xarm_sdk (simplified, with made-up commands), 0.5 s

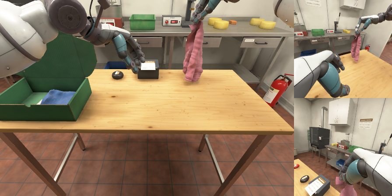R 987 -220 306, 12 53 -84, 91 27 30, 0, tips 21 51 154, 30 61 154, 3 60 154. L 753 36 196, -11 -54 -84, -98 21 -1, 56, tips 22 -20 153, 30 -96 155, 6 -96 154. Base. Head 0 37. Camera 262 0 412, 80 0 -61, 0 -100 0
right.set_servo_cartesian([987.1, -219.8, 305.7, 160.2, -26.9, 116.0])
right.set_gripper_position(0)
right.move_thumb(20.9, 50.6, 153.5)
right.move_index(29.7, 61.3, 154.5)
right.move_middle(3.4, 59.9, 154.2)
left.set_servo_cartesian([753.3, 36.0, 195.6, -179.3, -33.4, -102.5])
left.set_gripper_position(401)
left.move_thumb(21.5, -19.6, 153.1)
left.move_index(30.1, -96.3, 154.7)
left.move_middle(5.7, -96.2, 154.2)
base.move(0.0, 0.0, 0.0)
head.move(0.0, 37.2)

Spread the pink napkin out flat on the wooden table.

right.set_servo_cartesian([949.4, -227.8, 255.2, 160.9, -22.7, 114.5])
right.move_thumb(25.5, 84.8, 137.2)
right.move_index(28.4, 38.9, 143.6)
right.move_middle(6.6, 49.1, 148.2)
left.set_servo_cartesian([744.8, 51.2, 188.0, -179.4, -20.2, -106.8])
left.move_thumb(21.4, -19.8, 153.1)
left.move_index(30.2, -96.2, 154.8)
left.move_middle(5.8, -96.2, 154.0)
